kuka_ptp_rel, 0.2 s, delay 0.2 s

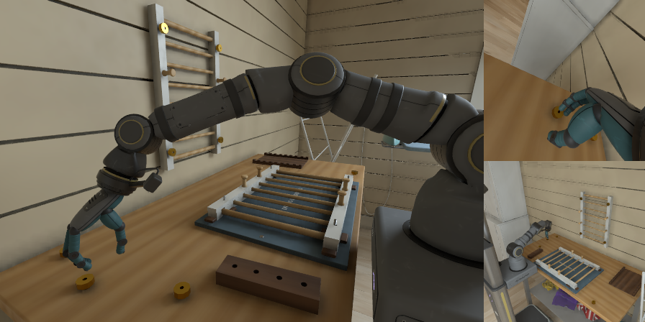R joints -4 64 36 55 -16 44 -37, 591 267 51, -7 -11 -99, 48 87 -13, 38, tips 13 14 104, 20 64 105, 5 65 105. Torso joints 575. Base. Camera 216 474 309, 45 -86 -24, -89 -46 0

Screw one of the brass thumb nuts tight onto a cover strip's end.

PTP_REL {A1 -4.33, A2 1.43, A3 -4.71, A4 -3.50, A5 -0.74, A6 -0.77, A7 9.82}
GRIP(38.4)
